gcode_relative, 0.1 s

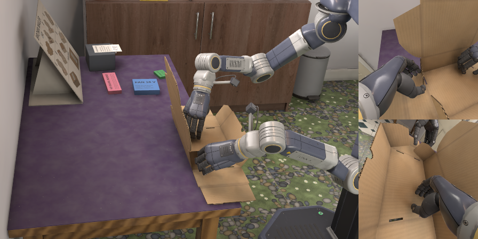R 563 -60 17, 0 0 -100, 47 88 0, 30, tips 15 23 123, 20 67 124, 4 68 124, -13 71 122, -28 73 110. L 581 150 57, -2 -59 -81, -100 3 0, 36, tips 15 -21 124, 21 -73 125, 4 -72 125, -13 -73 122, -28 -75 109. Base. Camera 968 1250 876, -21 -83 -51, -98 21 7

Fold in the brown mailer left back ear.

T1 G91 G1 X0.0 Y0.0 Z0.0 A0.0 B0.0 C0.0 S14.2
T2 G91 G1 X-0.8 Y-14.0 Z-2.3 A1.6 B-0.1 C1.3 S35.4
